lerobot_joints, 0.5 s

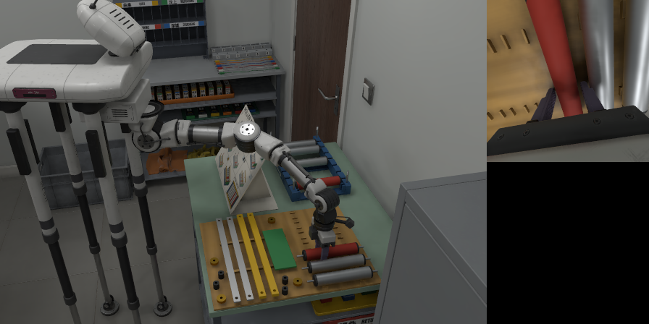R joints -2 94 115 52 -109 -73 -62, 861 -255 29, 0 0 -100, 26 -97 0, 48. Torso joints 675. Base. Camera 705 -1463 1169, -7 84 -54, 100 7 -2
{"j1.pos": -1.5, "j2.pos": 94.0, "j3.pos": 114.9, "j4.pos": 52.3, "j5.pos": -109.3, "j6.pos": -73.1, "j7.pos": -61.9, "grip.pos": 44, "t1.pos": 674.7, "forward.pos": 0.0, "left.pos": 0.0, "turn_left.pos": 0.0}

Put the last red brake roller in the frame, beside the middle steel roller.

{"j1.pos": -1.5, "j2.pos": 95.2, "j3.pos": 115.9, "j4.pos": 52.8, "j5.pos": -110.8, "j6.pos": -73.0, "j7.pos": -61.8, "grip.pos": 25, "t1.pos": 674.5, "forward.pos": 0.0, "left.pos": 0.1, "turn_left.pos": 0.0}
